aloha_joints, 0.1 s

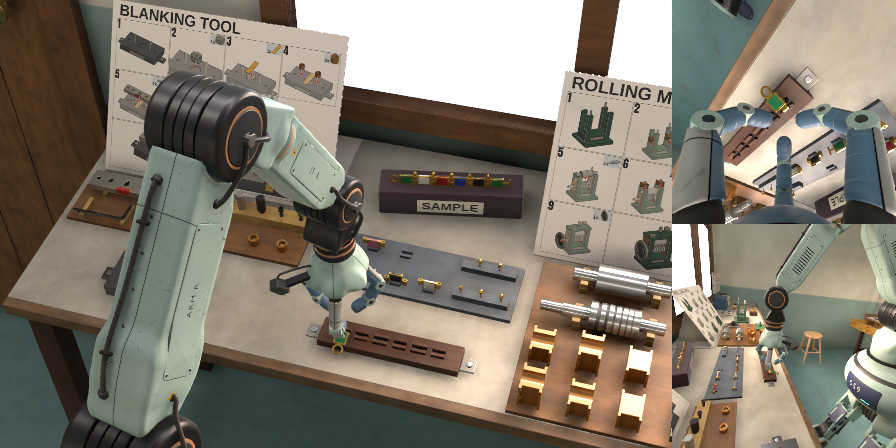R joints 20 25 117 2 29 -25, 384 -155 854, -1 -3 -100, 100 6 -1, 29, tips 0 -23 133, 19 12 132, -20 11 132. Torso joints 255. Camera -641 -396 2171, 67 16 -73, 18 -98 -5
[0.344, 0.444, 2.042, 0.041, 0.506, -0.441, 0.21, 0.000, -0.023, 0.133, 0.019, 0.012, 0.132, -0.020, 0.011, 0.132, 0.255]

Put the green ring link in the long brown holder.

[0.343, 0.423, 2.090, 0.035, 0.430, -0.573, 0.21, 0.000, -0.023, 0.133, 0.019, 0.011, 0.133, -0.020, 0.012, 0.132, 0.255]
